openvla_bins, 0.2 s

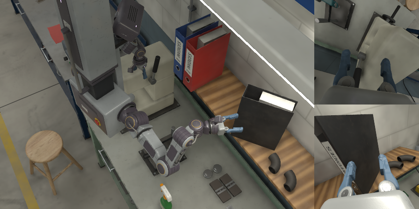R 337 77 1507, 99 -13 8, 15 80 -59, 54. L -95 -179 2011, 0 60 80, -68 -59 44, 72. Base. Camera 2021, 0 -60 -80

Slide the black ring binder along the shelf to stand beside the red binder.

151 147 136 126 121 138 162 128 128 128 128 128 128 255 128 128 128
